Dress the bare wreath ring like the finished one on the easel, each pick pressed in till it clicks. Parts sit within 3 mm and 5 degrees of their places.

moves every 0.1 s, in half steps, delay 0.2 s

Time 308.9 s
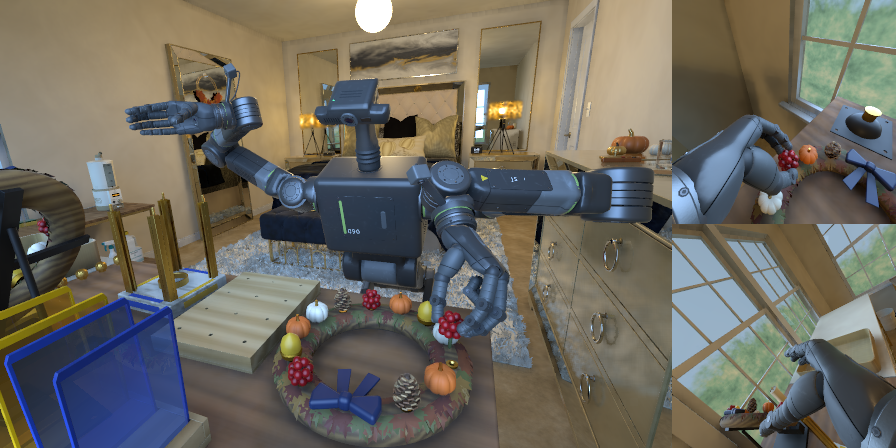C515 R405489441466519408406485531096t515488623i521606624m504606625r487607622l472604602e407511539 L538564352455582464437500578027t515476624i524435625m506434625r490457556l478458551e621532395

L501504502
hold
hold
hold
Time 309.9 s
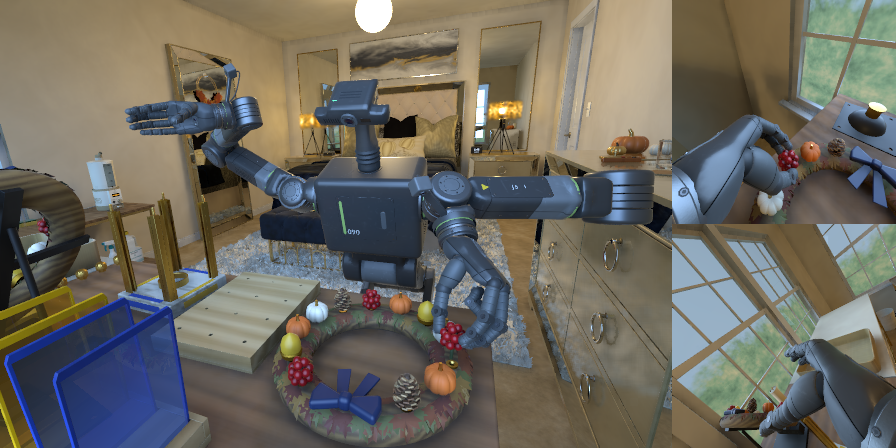C515 R405489441466519408406485531096t515488623i521606624m504606625r487607622l472604602e407511539 L539567352455582464437500578027t515476624i524435625m506434625r490457556l478458551e622533396

L503500501t503481495i498509498
L503504501
L503508501
L501510502
L501512502
L501512502
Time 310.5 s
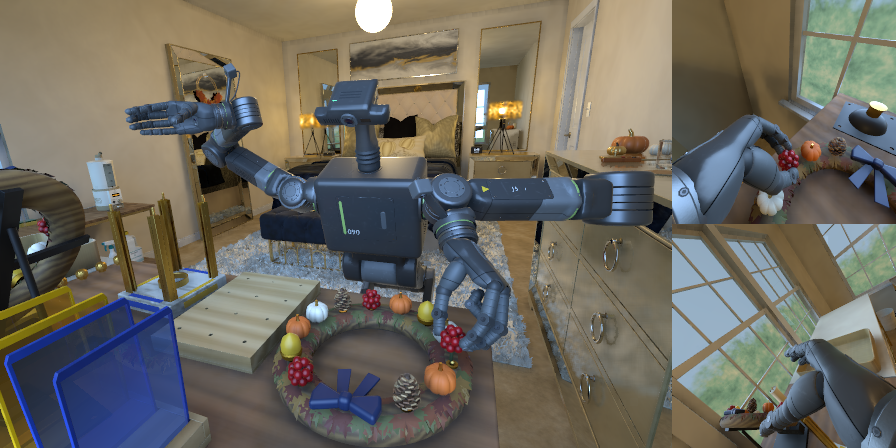C515 R405489441466519408406485531096t515488623i521606624m504606625r487607622l472604602e407511539 L539568352455582464437500578027t517476624i524434626m506434625r490457556l478458551e622533396

L503512501t500481495i499510497
L501512502
L499512503
L498510501
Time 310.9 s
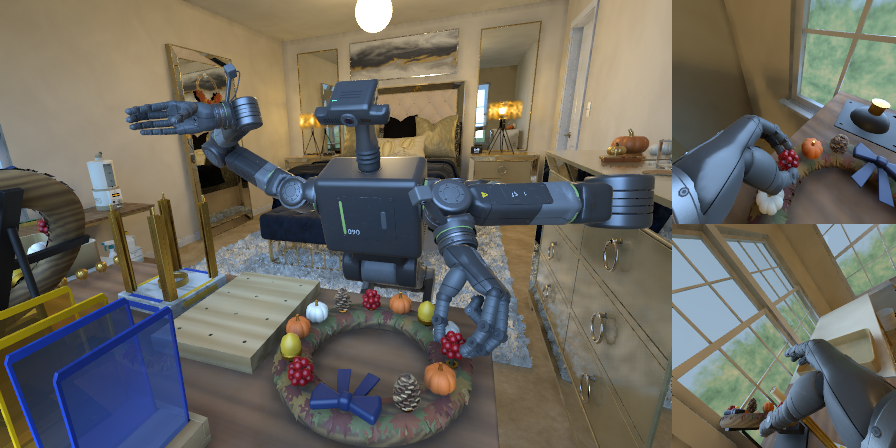C515 R405489441466519408406485531096t515488623i521606624m504606625r487607622l472604602e407511539 L539571352455582464437500578027t516476624i524434626m506434625r490457556l478458551e623534396

L501510502
L501510502
L501512502
L501512502
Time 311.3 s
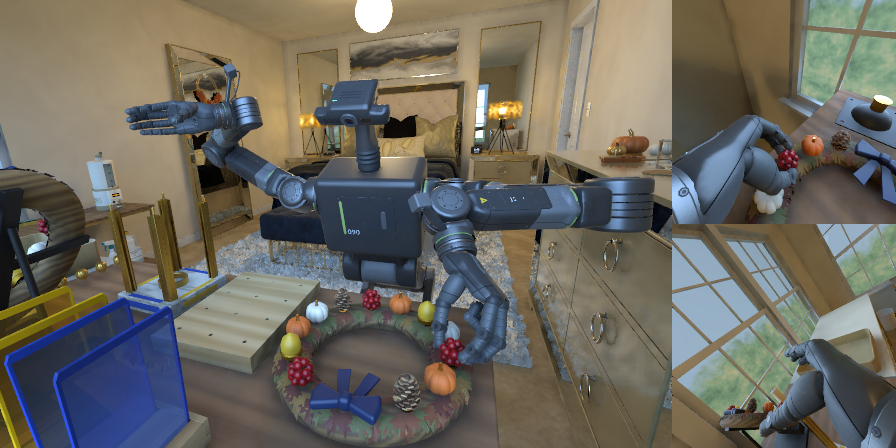C515 R405489441466519408406485531096t515488623i521606624m504606625r487607622l472604602e407511539 L539573352455582464437500578027t515476624i524434625m506434625r490457556l478458551e622536395

L501516502502500499500
L499518503
L499522503
L500498500500500500500
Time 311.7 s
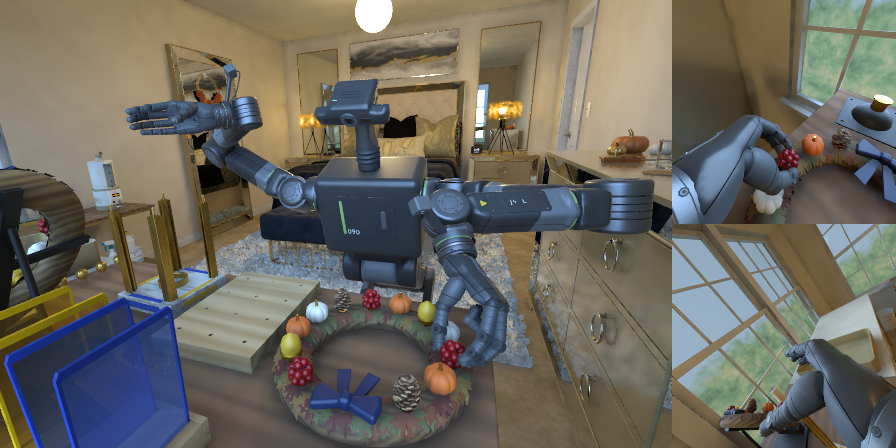C515 R405489441466518408406485531096t515488623i521606624m504606625r487607622l472604602e407511539 L539574352455581463437501578026t516475624i525434625m506434625r490457556l478458551e623536395

L501498502502500499500
hold
L501500502
hold
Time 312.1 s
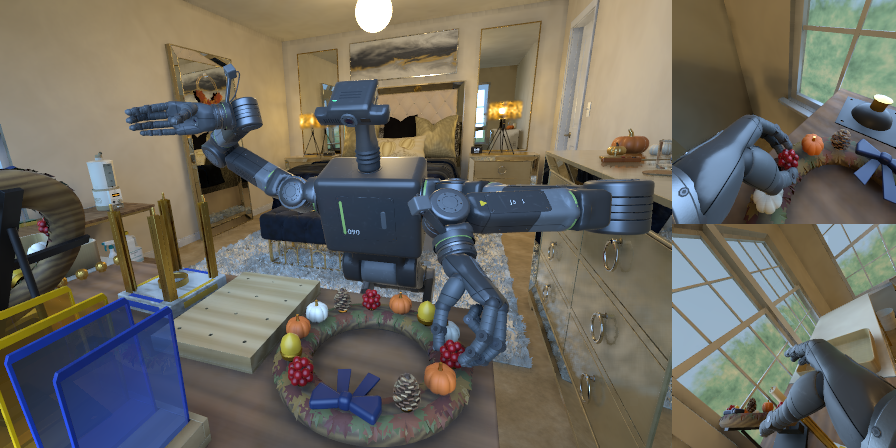C515 R405489440466519408406485531096t515488623i521606624m504606625r487607622l472604602e407511539 L539574352455581463437501578027t516475624i525434625m506434625r490457556l478458551e622537395

hold
L501500502502500499500t501486497i498508498m500507498
L501496502t500495499i499503499m500503499
L501482502t500501500i500499500m500499500
L501462502t500501500i500499500m500499500
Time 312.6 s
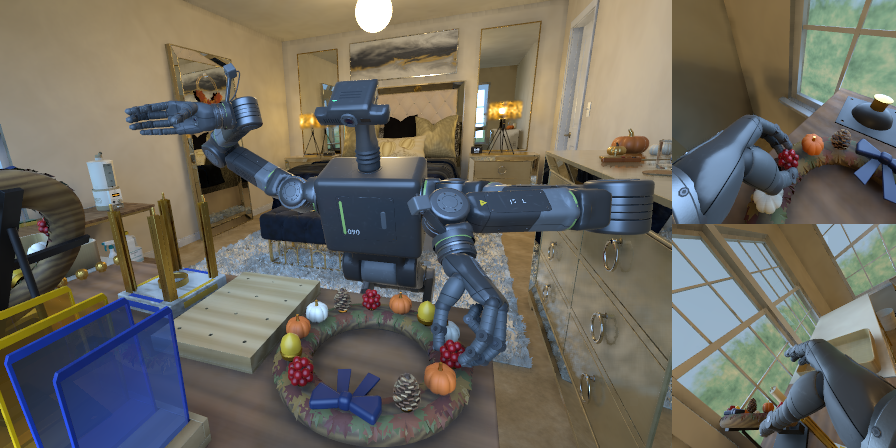C515 R405489441466518408406485531096t515488623i521606624m504606625r487607622l472604602e407511539 L539574352455582464437500578027t516475624i524434626m506433625r490457556l478458551e622536395

L504432500t500502500i500498500m500498500
L512410501t500502500i500497500m500498500e508464512
L535400493t500506500i500492500m500492500r500501502l501502502
L560400485t500511500i500487500m500488500r500502506l501503503
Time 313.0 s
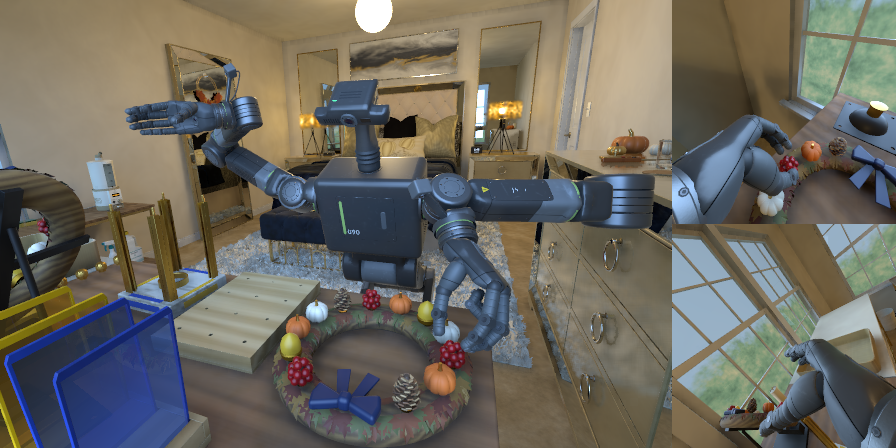C515 R405489441466518408406485531096t515488623i521606624m504606625r487607622l472604602e407511539 L539563352456582464437500578032t516478624i524431626m506431625r490457556l478458551e623533396

L586416476t499516500i500484500m500484500l501502505
L602432470t499515500i499485500m500485500r500501503
L610444468t499509500r500500502l500500503
L612448469t500504500r500500502
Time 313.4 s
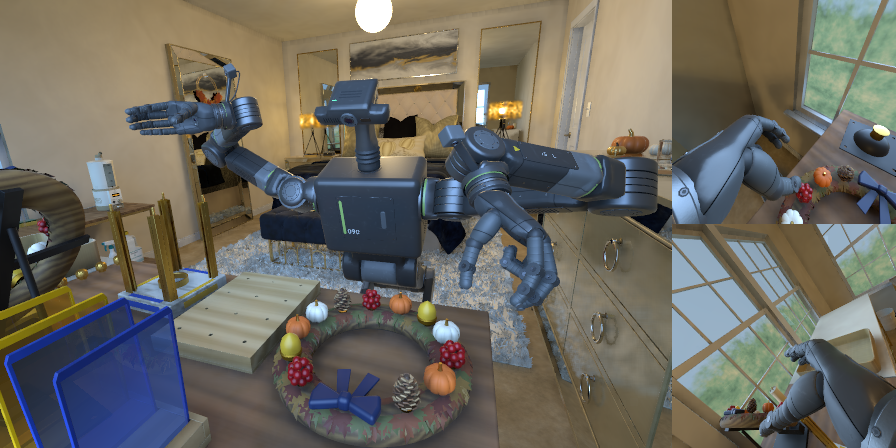C515 R405489441466518408406485531096t515488623i521606624m504606625r487607622l472604602e407511539 L551548348456582464437500578058t515490624i524417626m506417625r490459561l479461555e629530401

L603454472m500498500l500500502
L591460476r500500502
L567470481r500500502l501500502
L545478488r500500502e514500522
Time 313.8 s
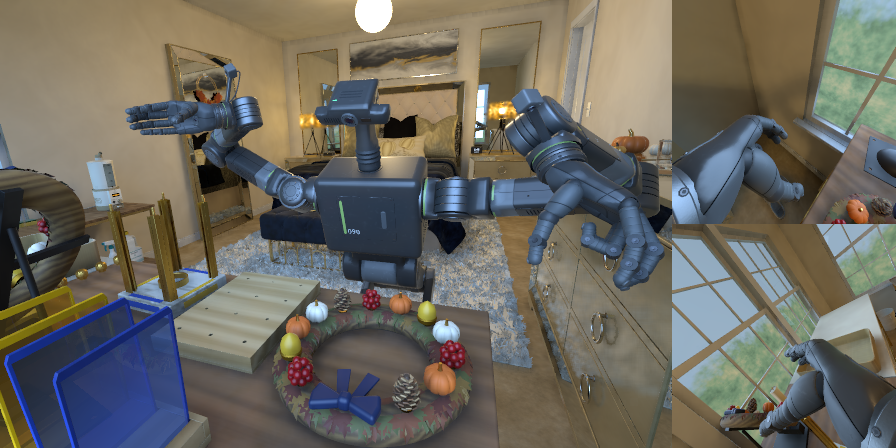C515 R405489441466518408406485531096t515488623i521606624m504606625r487607622l472604602e407511539 L571539342455582464437500578072t515497624i523410626m506410625r490459563l478461558e639534411

L524488494
hold
hold
hold
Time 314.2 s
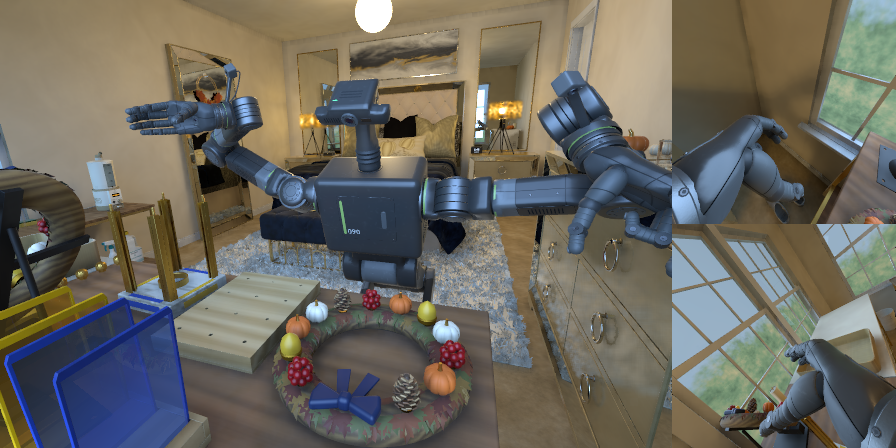C515 R405489441466519408406485531096t515488623i521606624m504606625r487607622l472604602e407511539 L580535340455582464437500578072t515497624i523410626m506410625r490459566l479461559e643535416

hold
L499498503
L497498504
hold
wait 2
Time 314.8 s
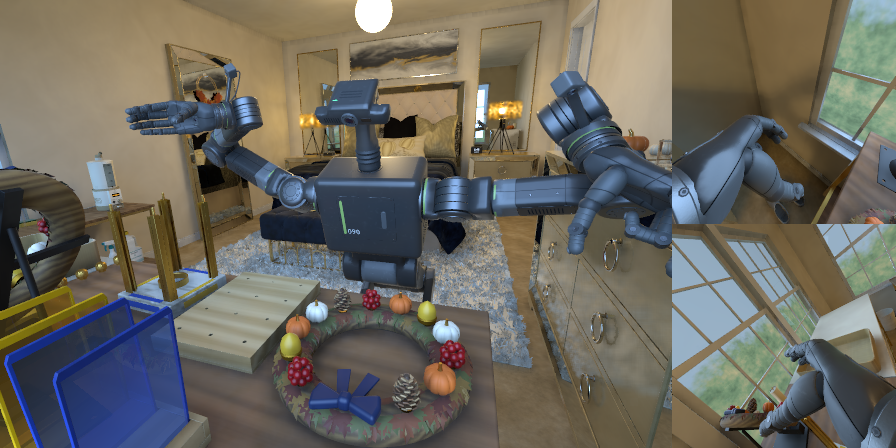C515 R405489441466519408406485531096t515488623i521606624m504606625r487607622l472604602e407511539 L579536340456582464437500578072t515497624i523410626m506410625r490459566l479461559e643535416

hold
hold
hold
hold
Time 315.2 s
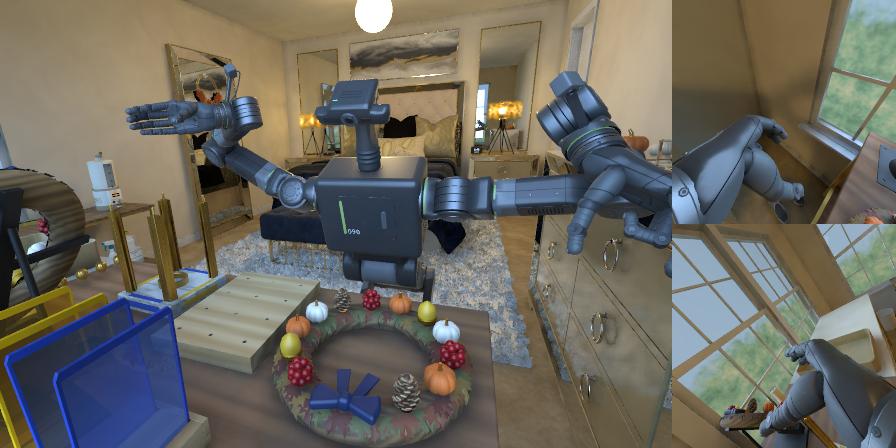C515 R405489441466519408406485531096t515488623i521606624m504606625r487607622l472604602e407511539 L579536340456582464437500578072t515497624i523410626m506410625r490459566l479461559e643535416

hold
hold
hold
hold
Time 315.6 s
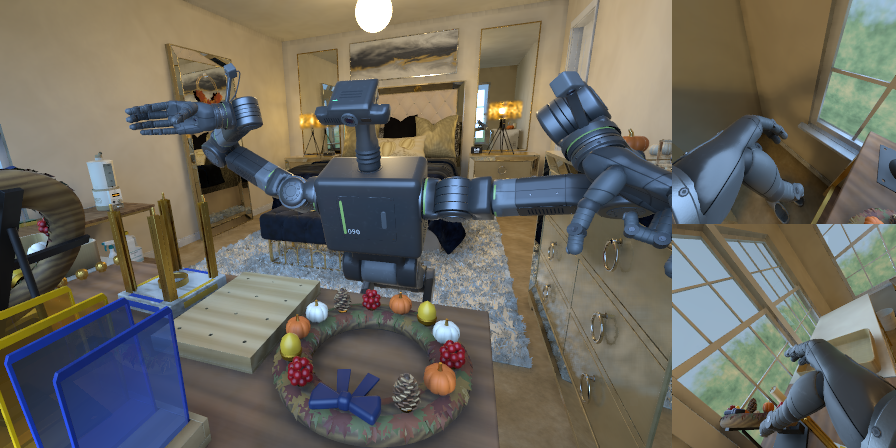C515 R405489441466519408406485531096t515488623i521606624m504606625r487607622l472604602e407511539 L579536340456582464437500578072t515497624i523410626m506410625r490459566l479461559e643535416

done
